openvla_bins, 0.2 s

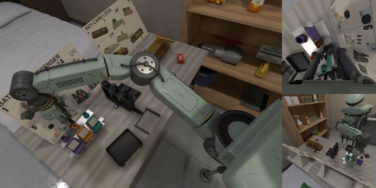R -323 111 660, 9 55 83, -49 -70 51, 25. Base. Camera 1509, -9 -55 -83

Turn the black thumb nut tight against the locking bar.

128 128 128 128 128 128 86 128 128 128
